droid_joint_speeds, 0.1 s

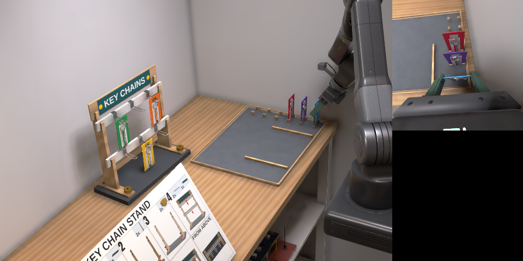R joints 59 45 90 52 37 -98, 385 -412 77, 56 -1 -83, -2 -100 0, 63. Torso joints 489. Base. Camera -242 1352 1107, 47 -72 -51, -86 -51 -8

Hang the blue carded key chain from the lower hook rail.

[0.00, -0.01, 0.01, 0.00, 0.00, 0.00, 0.79, 0.000, 0.000, 0.000, 0.00]
